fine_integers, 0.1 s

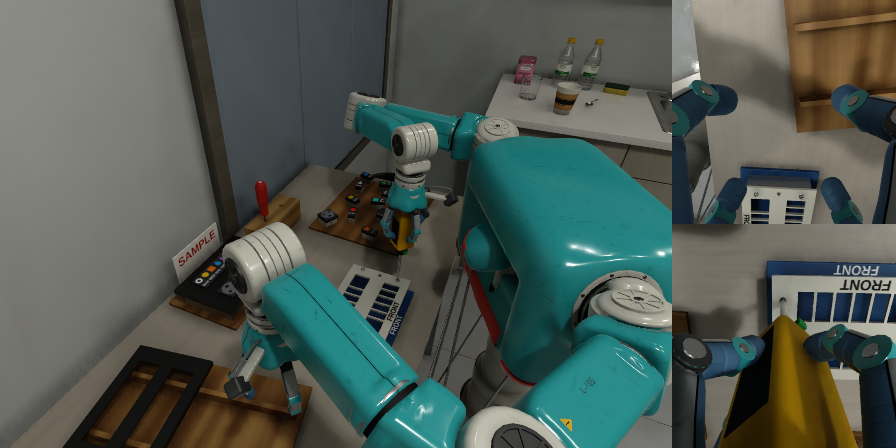R 266 -122 201, 0 -1 -100, 93 36 0, 35, tips 0 -24 122, 25 0 122, 0 25 122, -24 0 122. L 491 270 247, -1 -1 -100, 91 41 -1, 76, tips 0 45 123, 44 0 123, 0 -45 123, -44 0 123. Base. Camera 419 612 757, -1 -81 -59, -100 1 0
26574,-12245,20063,17688,25866,-54,3497,0,-2353,12189,2452,0,12171,0,2484,12230,-2397,0,12172,49120,27026,24734,-17093,-26319,143,7629,0,4488,12318,4414,0,12309,0,-4480,12309,-4434,0,12318,0,0,0

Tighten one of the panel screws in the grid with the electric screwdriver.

26462,-12273,19639,17692,25872,-62,1999,0,436,10496,-1345,0,9670,0,-1424,9524,1409,0,9567,49120,27023,24730,-17091,-26317,144,7645,0,4417,12298,4443,0,12311,0,-4513,12311,-4463,0,12320,1,0,-1
